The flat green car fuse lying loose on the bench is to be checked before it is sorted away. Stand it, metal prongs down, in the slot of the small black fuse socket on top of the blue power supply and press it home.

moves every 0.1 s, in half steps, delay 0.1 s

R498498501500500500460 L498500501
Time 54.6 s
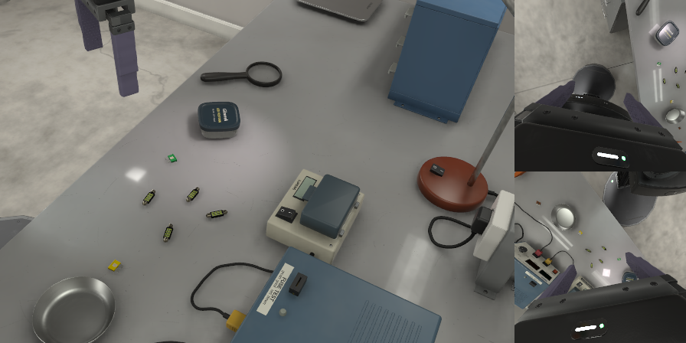C546 R458616405500600500445500583110e374543411 L407615488500600500555500417110e323543503

R499502503500496500460
R501508508500490500460
R505516515500482500500
R508522523500472500460 L498498501
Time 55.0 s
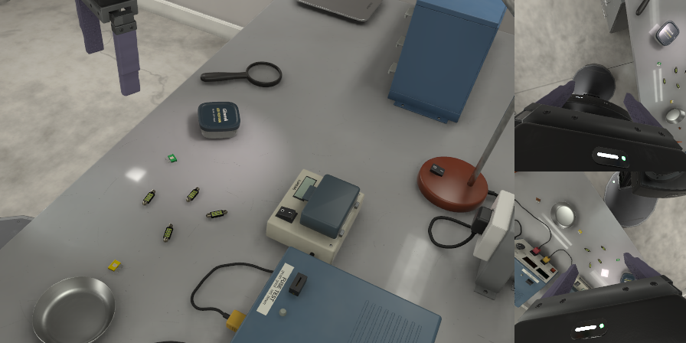C546 R459618407500600500438500579093e375543409 L407615488500600500555500417110e323543503

R512532530500462500460
R514542535500452500460
R515548539499446498461
R516550541501442497500
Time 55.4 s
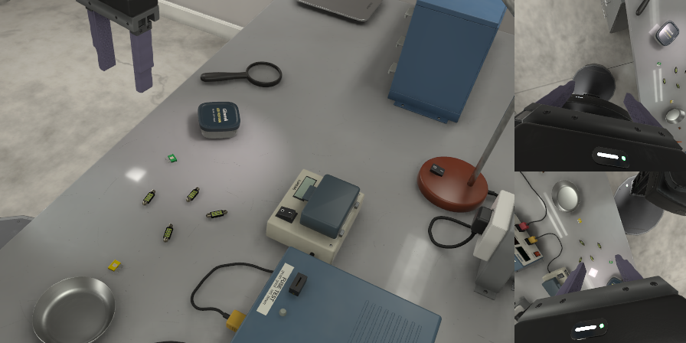C546 R462627414500600500415500553057e380543404 L407615488500600500555500417110e323543503

R515548539502442499500
R515548537500442500500
R515550537499442498500
R514548535501442497500
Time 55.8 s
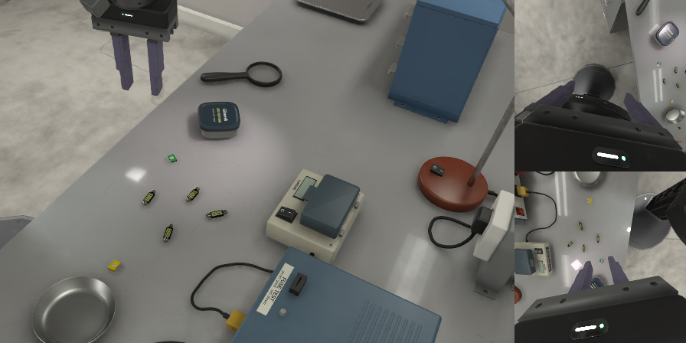C546 R466638423500600500400500510036e389545399 L407615488500600500555500417110e323543503

R513546532502442499500
R512548530500442500500
R510548528499442498500
R509546526501440497500
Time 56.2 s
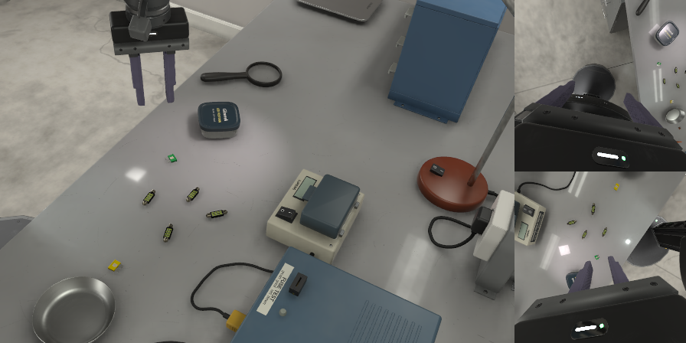C546 R469650430499600500407499465036e399548395 L407615488500600500555500417110e323543503

R508546525501442497500
R508546523500442500500
R508546523500442500500
R509546520499442498500e544526485
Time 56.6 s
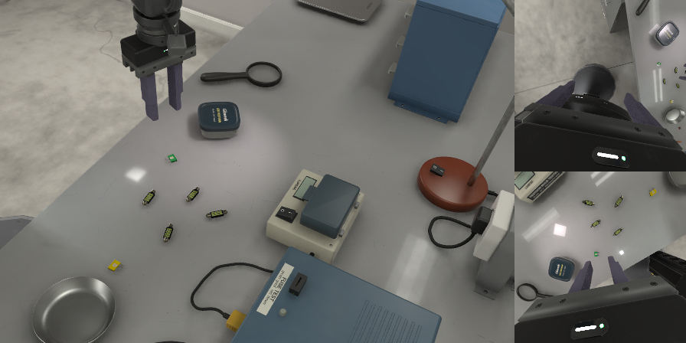C546 R471660435499600500432500427036e410552393 L407615488500600500555500417110e323543503

R506544517499442498500e541528484
R505544515502442499500e540526486
R503544516502442499500e538526489
R502544512499442498500
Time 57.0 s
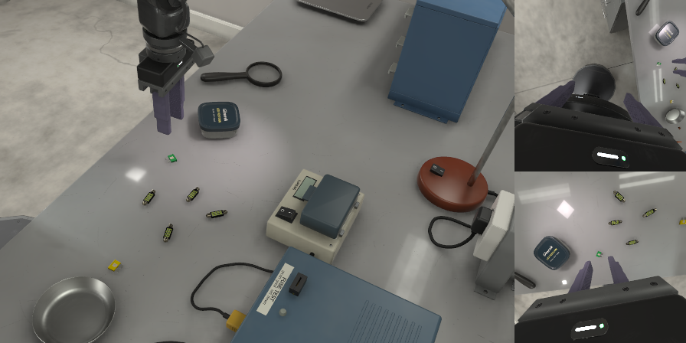C546 R473671439499600500471500404036e419559390 L407615488500600500555500417110e323543503

R501542510499442498500
R501542510500442500500
R503542508500444500500
R501540504502446499500
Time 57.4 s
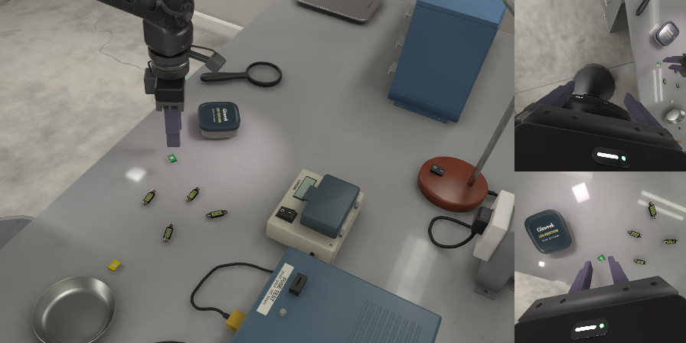C546 R474681441499600500516500401036e427566388 L407615488500600500555500417110e323543503

R499532503501452497500
R498526501499460498500
R499518503500472500500
R499510503500484500500
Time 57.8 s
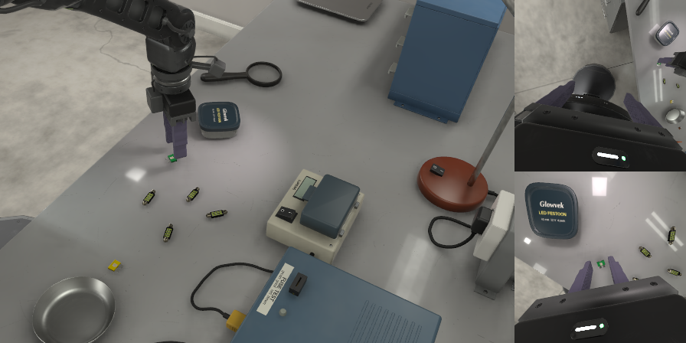C546 R474688441499600500545500411036e431570387 L407615488500600500555500417110e323543503

R498504501500490500500
hold
R497500499
hold
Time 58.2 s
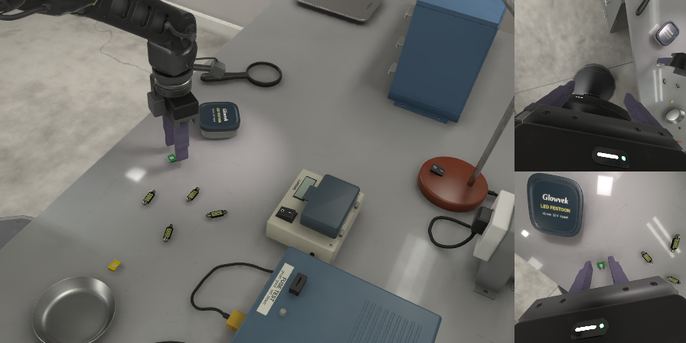C546 R474688441499600500549500413036e432571387 L407615488500600500555500417110e323543503

R496498501
hold
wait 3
R496496499
hold
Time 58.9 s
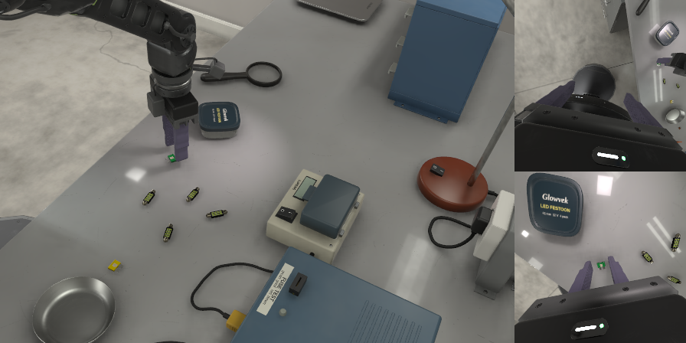C546 R474688441499600500549500413036e431571387 L407615488500600500555500417110e323543503

hold
hold
R498504501
R496510501
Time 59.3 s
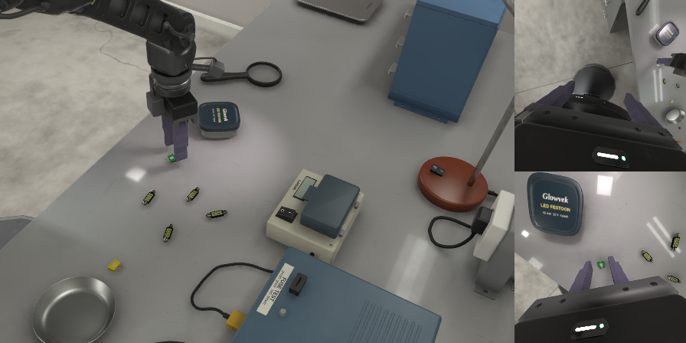C546 R473689441499600500549500413036e432571387 L407615488500600500555500417110e323543503

R496516501
R496518501
R497516499
R497512499
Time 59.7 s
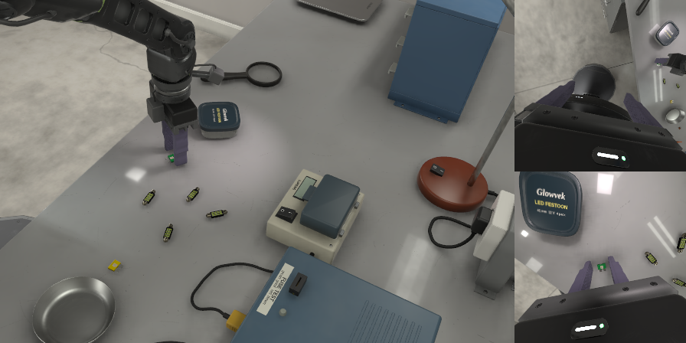C546 R473693441499600500549500413036e434573387 L407615488500600500555500417110e323543503

hold
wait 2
R498502501500500500463
hold
hold
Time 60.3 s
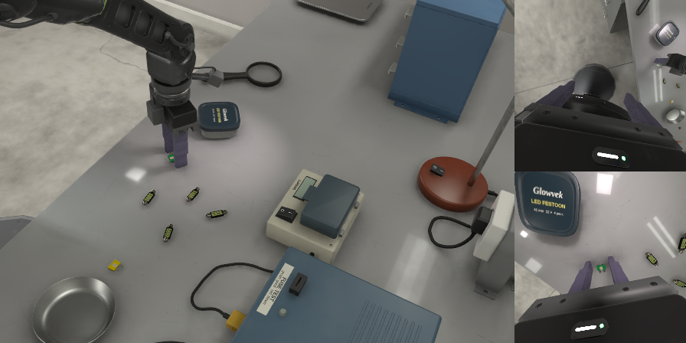C546 R473693441500600500549500413036e434573388 L407615488500600500555500417110e323543503

hold
hold
hold
hold
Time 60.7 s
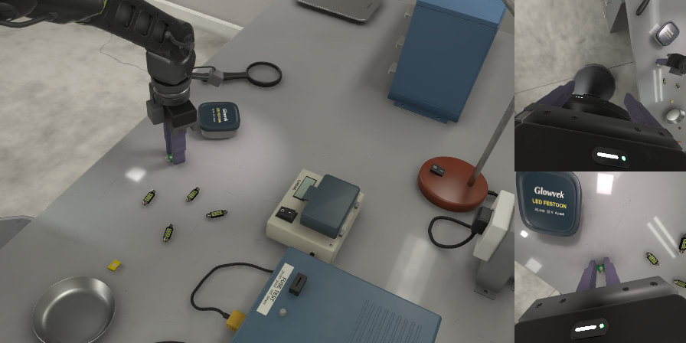C546 R473693441500600500549500413018e434573388 L407615488500600500555500417110e323543503

R497502499
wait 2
R495490504503500497500
R493476511506502494500
R493456517512506485500
R494444519518510479500
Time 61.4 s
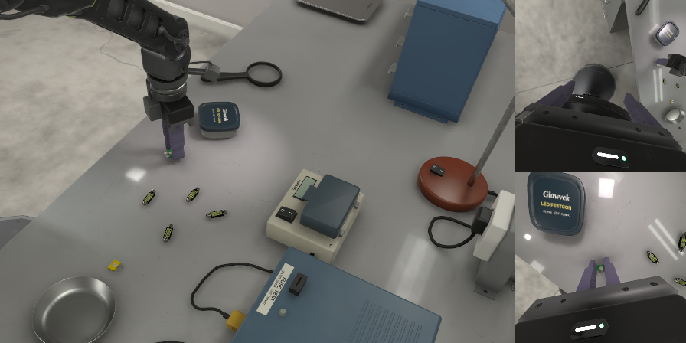C546 R473688443506600505547502412018e428568387 L407615488500600500555500417110e323543503

R503434508523520475500
R513432495529530473500
R524436483531536473500
R529446473530538475500
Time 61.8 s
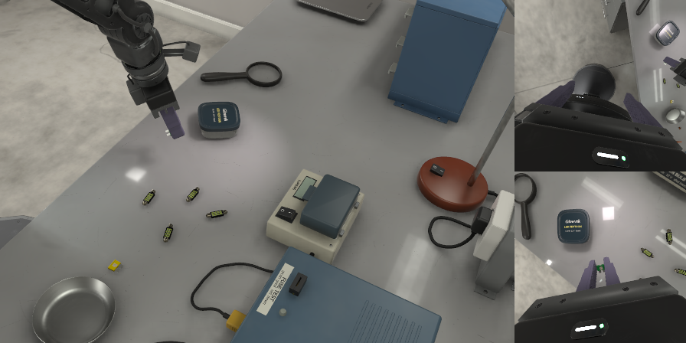C546 R476674443528593521529513405018e408552390 L407615488500600500555500417110e324543503

R525462475523528481500
R519478481513518487500
R514486485508514491500
R512486485508514493500
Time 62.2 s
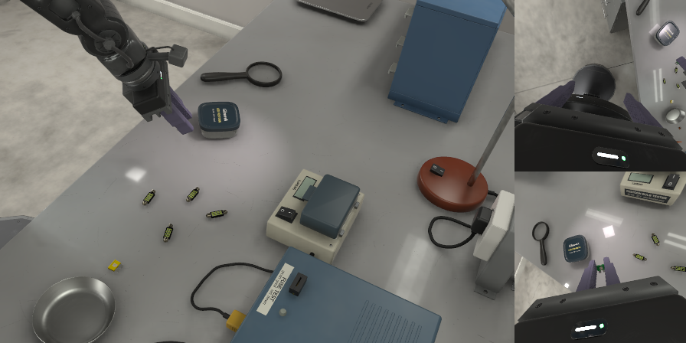C546 R480668438542587526515522404018e399548395 L407615488500600500555500417110e323543503

R511484483510514492500
R511484483510512492500e487500487
R513484483509514490500e487502481
R519482475511518490500e487504479
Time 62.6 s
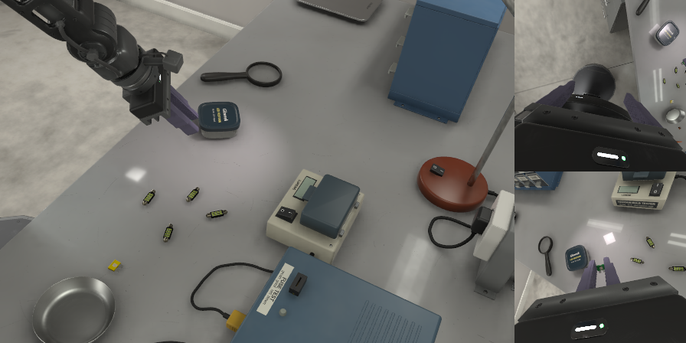C546 R484665435550582528506529404018e396547393 L407615488500600500555500417110e323543503

R521482468511520490500e487504479
R520482466511520488500e489504480
R522480465513520487500e490502484
R534476446515530482500e494502487
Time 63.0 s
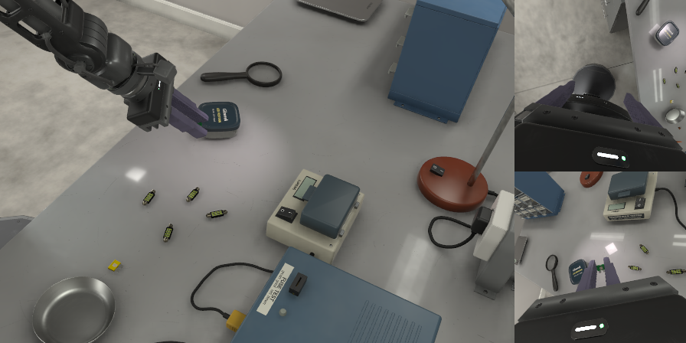C546 R489661427561574527495538407018e393548389 L407615488500600500555500417110e323543503

R551470426518542477500
R561466407516546473500
R562466398511546471500
R560470393500546470500
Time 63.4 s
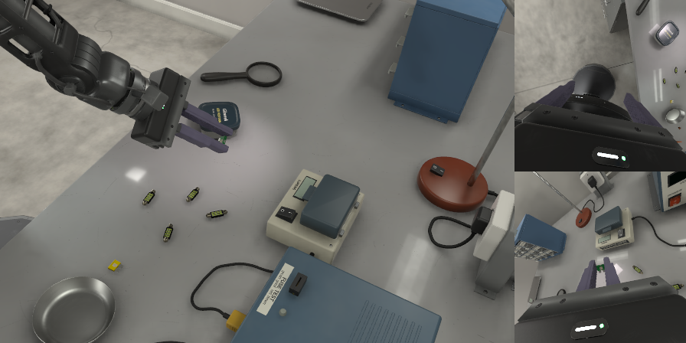C546 R502654408581558511474552418018e395549389 L407615488500600500555500417110e323543503

R562472390492544471500
R557476389478538472500
R552480391466534474500
R544482405457528479500
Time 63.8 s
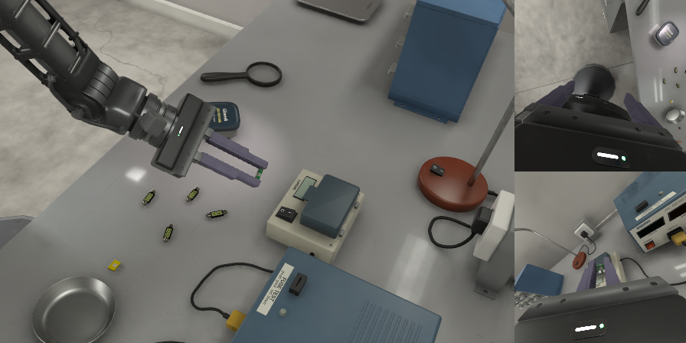C546 R515649384590539480462547421018e408552393 L407615488500600500555500417110e323543503

R536488420451522485500e584530554
R529490435447516488500e589536582
R524486447445512487500e586546595
R517488458450510490500e574552587
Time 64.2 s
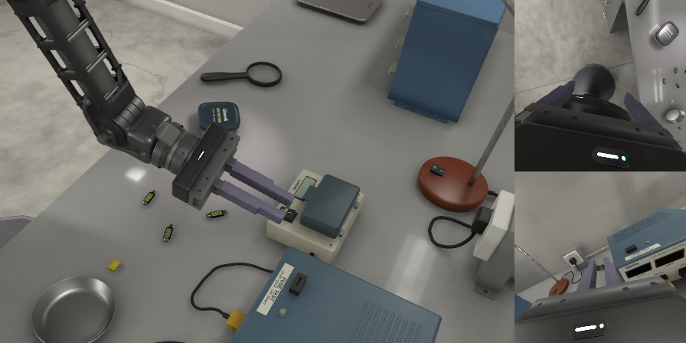C546 R523647368589517457455519413018e426560408 L407615488500600500555500417110e323543503

R511490469459506491500e561552572
R506494479470504493500e546544554
R502496489482502496500e529534536
R500498494490502497500e516520522
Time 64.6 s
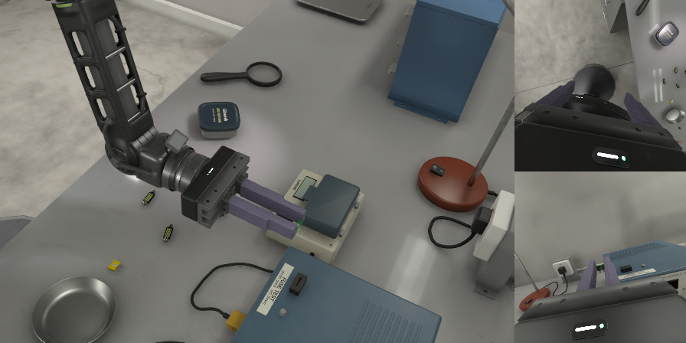C546 R525646363588501453453501412018e436569420 L407615488500600500555500417110e323543503

hold
hold
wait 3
R496496501
hold
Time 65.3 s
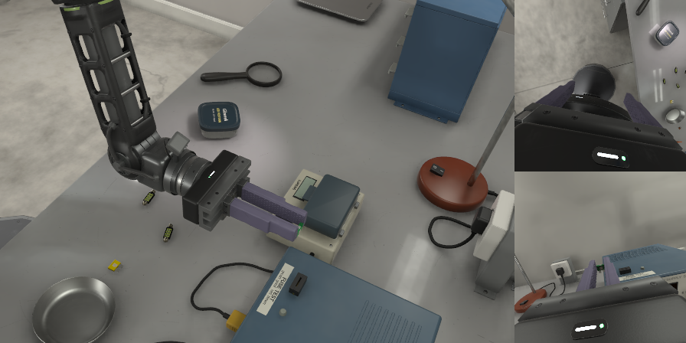C546 R525645363588500452452500412018e437570421 L407615488500600500555500417110e323543503

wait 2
R497498492
R497498484504500499500e506508506
R496498470507500496500e510512509
R496498457507500496500e513518506
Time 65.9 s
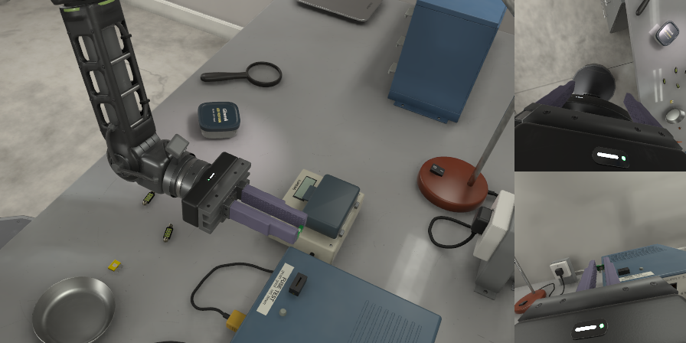C546 R525645360588500452452502412018e438571422 L407615488500600500555500417110e323543503

R496500446509500495500e517524507
R496500446511500494500e520528508
R495506460511500494500e518526496
R495510474511500494500e513518487
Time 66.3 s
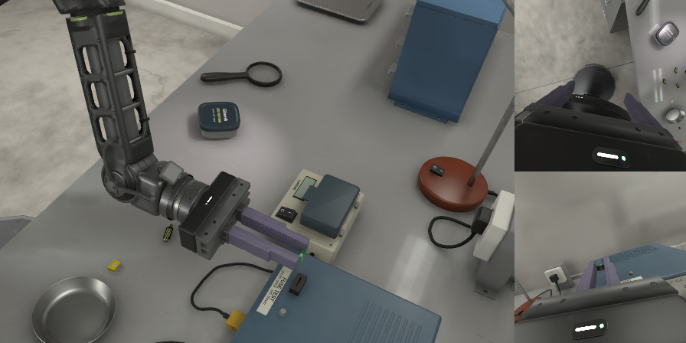C546 R525646349588500453453511413018e442577422 L407615488500600500555500417110e323543503

R495510487509500495500
R495508498505500496500
R496504501
R498500501502500499500
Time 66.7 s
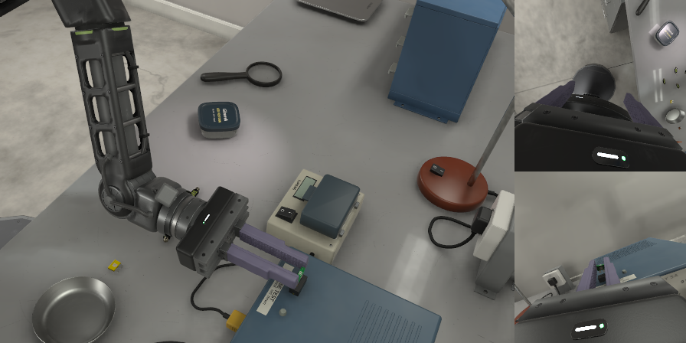C546 R525649347588500453453517413018e443579421 L407615488500600500555500417110e323543503

hold
hold
R496500501
R496504501
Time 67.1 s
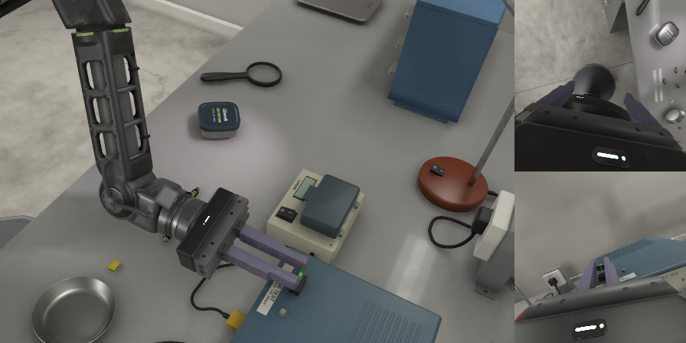C546 R525649346588500453453518413018e443579421 L407615488500600500555500417110e323543503

R496506501
R496504501
R495504498
R494502494498500501500
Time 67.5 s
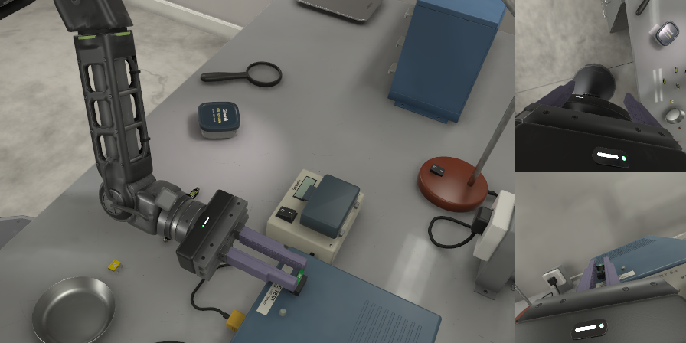C546 R525650347588500453453518413018e444580421 L407615488500600500555500417110e323543503

R494504494491500505500
R497506497485502512500e507516525
R498510501482502515500e509526544
R499514503482502515500e510534547
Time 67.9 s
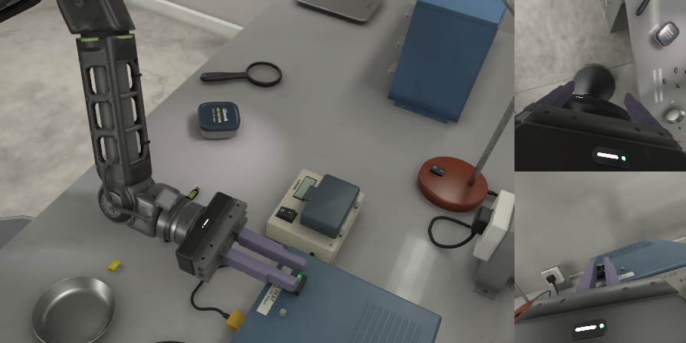C546 R525651347588500453453509412018e445584426 L407615488500600500555500417110e323543503

R499518503e507530538
R499522503498500507500e505522521
R498522501e503512509
R498522501504500507500e501506504
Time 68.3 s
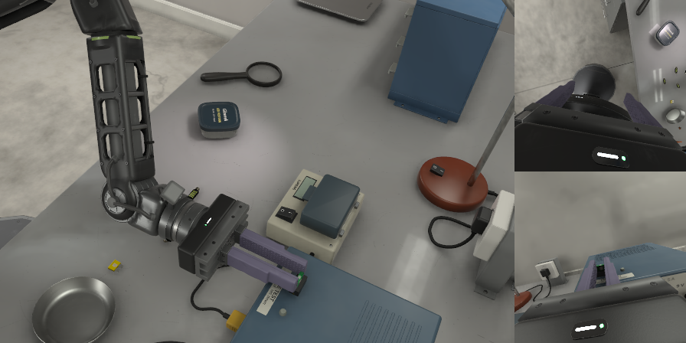C546 R525652347588499453453500412018e447589431 L406615488500600500555500417110e323543503

R500526500e501502502
hold
hold
hold
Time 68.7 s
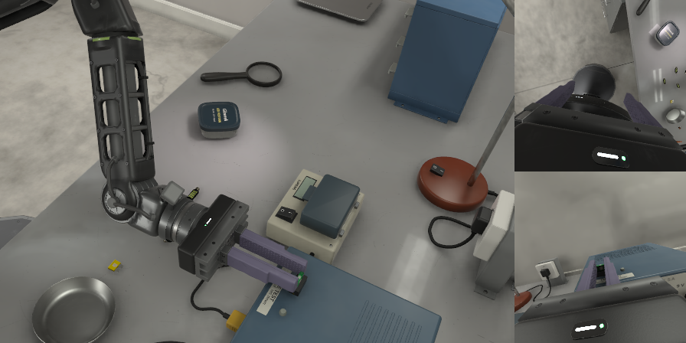C546 R525652347588499453453501412018e447589431 L406615488500600500555500417110e323543503

R498522501
R498518501503500508500
R498512501502500506500
R498504501501500504500
R498500501
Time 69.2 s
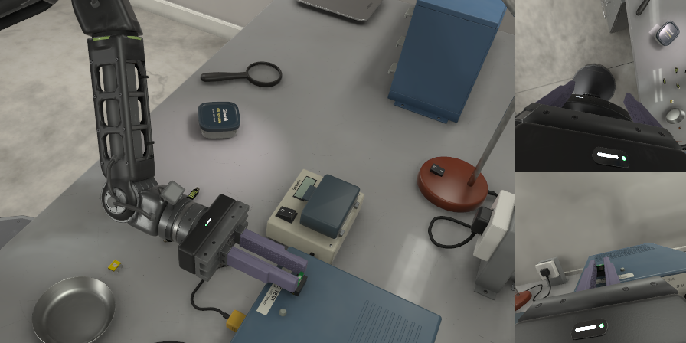C546 R525652347588499453453500412018e446589432 L407615488500600500555500417110e323543503

R498496501501500502500
R498494501500500500500
hold
hold
R498494501499500498512
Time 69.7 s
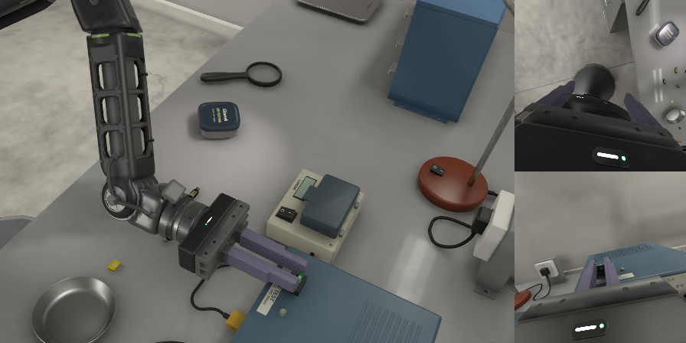C546 R525652347588501452452500412018e446588432 L407615488500600500555500417110e323543503

hold
hold
hold
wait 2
R492498503500500500530
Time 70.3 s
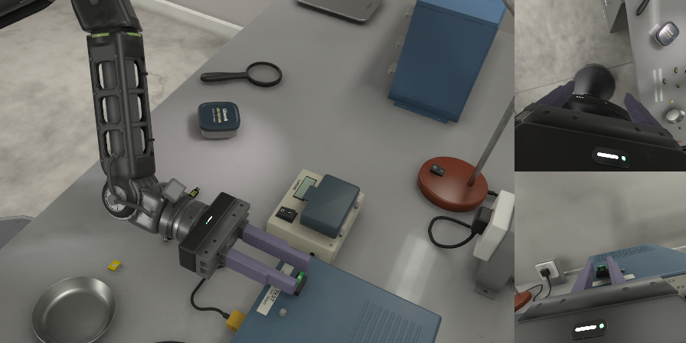C546 R525651347588500452452500412030e446588432 L407615488500600500555500417110e323543503

R487494506
R480486511
R469482515
R460476520e483486536
